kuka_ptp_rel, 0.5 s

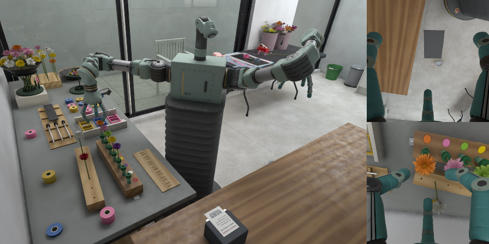R joints 79 95 -70 123 136 -119 43, 296 -479 225, 0 1 -100, 91 42 1, 63, tips 0 -40 147, 34 20 147, -34 20 146. L joints 119 28 46 124 11 121 64, 46 503 406, 0 0 -100, 0 -100 0, 142, tips 0 82 147, 71 -41 147, -71 -41 147. Torso joints 392. Base. Camera 1271 154 858, -85 -15 -51, -20 98 4

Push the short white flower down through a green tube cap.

R: PTP_REL {A1 4.82, A2 -11.80, A3 -5.33, A4 -19.61, A5 -4.04, A6 -1.53, A7 -8.00}
R: GRIP(63.6)
L: PTP_REL {A1 -0.03, A2 0.56, A3 0.18, A4 0.38, A5 0.60, A6 -0.41, A7 -0.43}
SET_torso({t1 3.1})
